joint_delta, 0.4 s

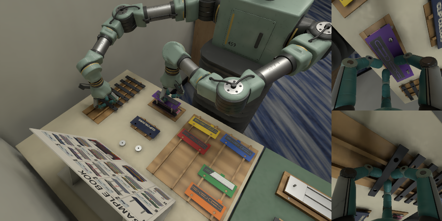R joints 81 50 -101 69 -115 93 -12, 532 -420 3, -11 -1 -99, -99 -5 11, 20, tips 0 -20 132, 14 10 132, -14 10 131. L joints 77 -14 -92 94 -143 113 74, 342 -180 62, 7 -2 -100, 100 5 7, 24, tips 0 25 134, 13 -10 131, -14 -11 131. Torso joints 355. Base. Camera 820 204 708, -49 -41 -77, -65 76 1

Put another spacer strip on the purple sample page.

R498499500498501499500485t500504499i498497499m501496499 L483502486495490486504485t500494497i498504498m501503499 B500500500
